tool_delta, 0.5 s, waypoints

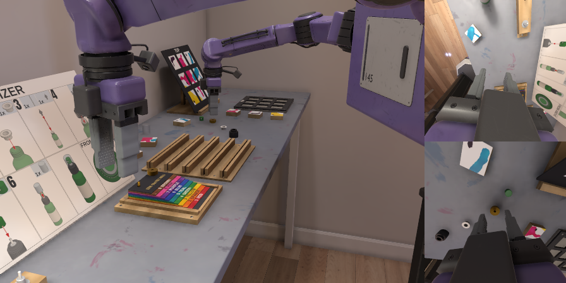R 0 365 1446, 0 100 0, -9 0 100, 42. L -138 211 539, 0 100 0, -77 0 64, 42. Base. Camera 1273, 0 32 95, 100 1 0

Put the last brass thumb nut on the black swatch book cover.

R502499534 L500500500 B500500500
